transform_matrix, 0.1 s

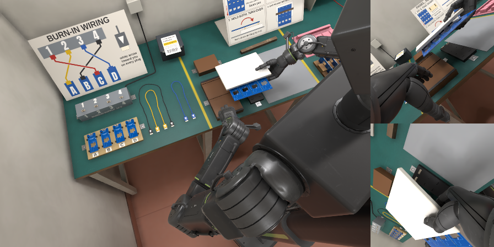R 384 -268 929, 49 87 -7, -7 -5 -100, 12, tips 12 27 104, 13 52 105, 3 51 104, -10 49 101, -23 48 91. L 312 -52 878, 0 -18 -98, -87 48 -8, 79, tips 13 6 104, 18 -85 105, 4 -85 105, -10 -86 102, -23 -84 88. Base. Camera 87 295 1738, 36 -21 -91, -65 -75 -9
right matrix: 0.869 -0.066 0.491 0.384 -0.494 -0.047 0.868 -0.268 -0.034 -0.997 -0.074 0.929; gripper: 0.012; thumb: 0.012 0.027 0.104; index: 0.013 0.052 0.105; middle: 0.003 0.051 0.104; ring: -0.010 0.049 0.101; little: -0.023 0.048 0.091
left matrix: -0.485 -0.874 -0.003 0.312 -0.860 0.478 -0.177 -0.052 0.156 -0.083 -0.984 0.878; gripper: 0.079; thumb: 0.013 0.006 0.104; index: 0.018 -0.085 0.105; middle: 0.004 -0.085 0.105; ring: -0.010 -0.086 0.102; little: -0.023 -0.084 0.088
base: 0.000 0.000 0.000

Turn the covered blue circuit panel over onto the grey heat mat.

right matrix: 0.869 -0.066 0.491 0.384 -0.494 -0.046 0.868 -0.267 -0.034 -0.997 -0.073 0.929; gripper: 0.000; thumb: 0.015 0.056 0.089; index: 0.017 0.034 0.098; middle: 0.004 0.045 0.101; ring: -0.010 0.046 0.100; little: -0.023 0.049 0.091
left matrix: -0.485 -0.874 -0.004 0.312 -0.860 0.478 -0.177 -0.052 0.157 -0.083 -0.984 0.878; gripper: 0.078; thumb: 0.013 0.006 0.105; little: -0.024 -0.085 0.087
base: -0.002 -0.002 -0.017
